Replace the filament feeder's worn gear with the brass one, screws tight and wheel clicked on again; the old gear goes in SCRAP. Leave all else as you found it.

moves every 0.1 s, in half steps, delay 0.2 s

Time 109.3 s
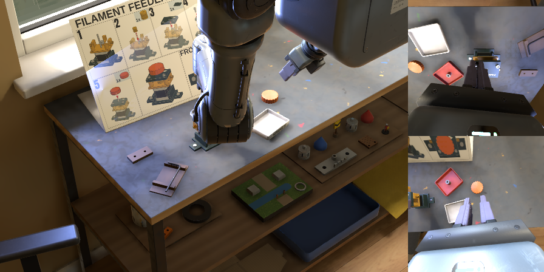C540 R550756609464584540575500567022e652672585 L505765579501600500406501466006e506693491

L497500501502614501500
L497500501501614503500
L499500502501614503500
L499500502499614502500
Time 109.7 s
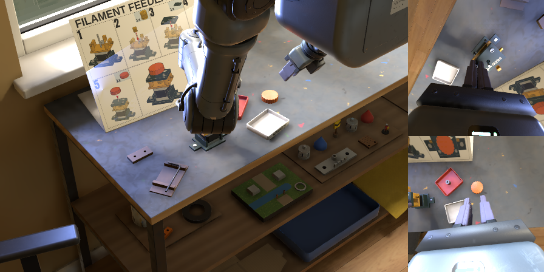C540 R550756609464584540575500567022e652672585 L505765579501600500413501549006e499691496

L499500502499614502500
L499500502502614501500
L499500502502614501500
L499500502500614500500
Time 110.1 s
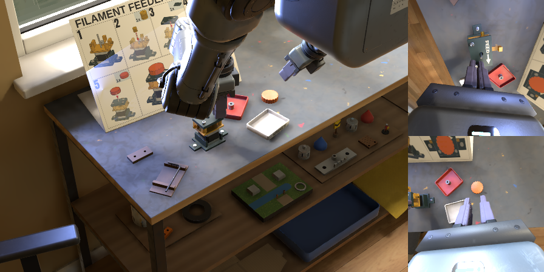C540 R550756609464584540575500567022e652672585 L505765579500600500481500598006e489686504

L499500502500614500500
L499500502502612501500
L499500502502614501500
L499500502500614500500e479474520
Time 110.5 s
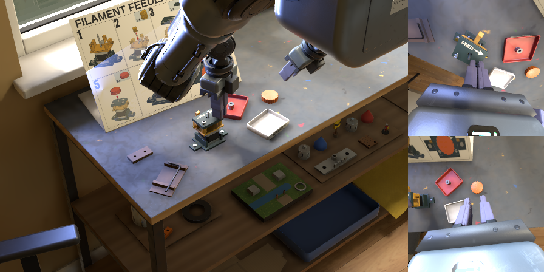C540 R550757609464584540575500567022e652672585 L505765579500600500562500578006e480680510

L499502502500614500500
L499502502502614501500
L499502502502614501500
L499502502502614501500
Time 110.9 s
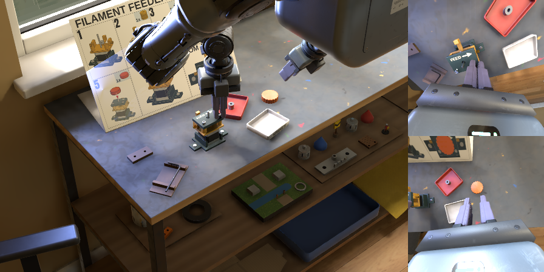C540 R550756609464584540575500567022e652672585 L505765579500600499600500504006e475674515

L499502502500614500500
L499500502500614500500
L499502502502614501500e489474520
L499502502502608501510
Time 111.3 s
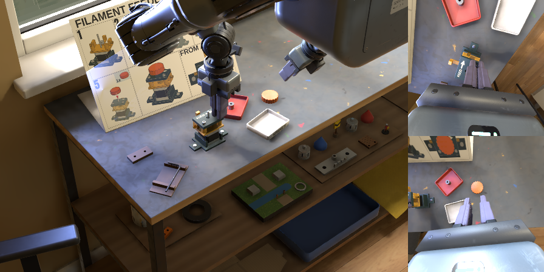C540 R550757609464584540575500567022e652672585 L505765579500600500567499426006e471667520

L500502500502578501507
L500500500500544500500
L500500500499518502500
hold
